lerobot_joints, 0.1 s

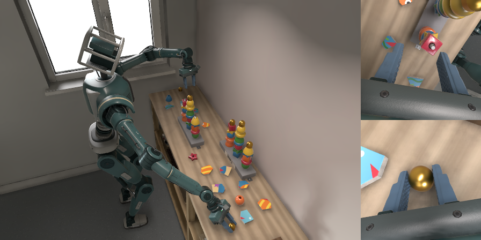R joints 58 71 -97 44 -111 19 54, 451 -778 18, 45 -54 -72, -77 -64 0, 33. L joints 100 17 -82 72 -81 94 -19, 533 37 310, 4 -16 -99, -97 -24 0, 49. Torso joints 415. Base. Camera 59 -1300 1166, 22 75 -63, 95 -31 -3
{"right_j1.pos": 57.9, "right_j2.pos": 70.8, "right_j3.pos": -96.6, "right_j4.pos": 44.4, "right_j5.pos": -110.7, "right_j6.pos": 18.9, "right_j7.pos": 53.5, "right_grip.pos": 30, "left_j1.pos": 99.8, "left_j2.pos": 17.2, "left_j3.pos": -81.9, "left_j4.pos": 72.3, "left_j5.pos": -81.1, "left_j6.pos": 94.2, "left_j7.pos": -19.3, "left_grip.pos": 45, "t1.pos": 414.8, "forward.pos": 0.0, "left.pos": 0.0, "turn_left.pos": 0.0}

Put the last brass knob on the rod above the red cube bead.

{"right_j1.pos": 57.8, "right_j2.pos": 70.6, "right_j3.pos": -96.6, "right_j4.pos": 44.2, "right_j5.pos": -110.4, "right_j6.pos": 18.9, "right_j7.pos": 53.3, "right_grip.pos": 0, "left_j1.pos": 97.6, "left_j2.pos": 23.8, "left_j3.pos": -82.4, "left_j4.pos": 77.5, "left_j5.pos": -83.4, "left_j6.pos": 89.5, "left_j7.pos": -9.4, "left_grip.pos": 45, "t1.pos": 414.7, "forward.pos": 0.0, "left.pos": 0.0, "turn_left.pos": 0.0}
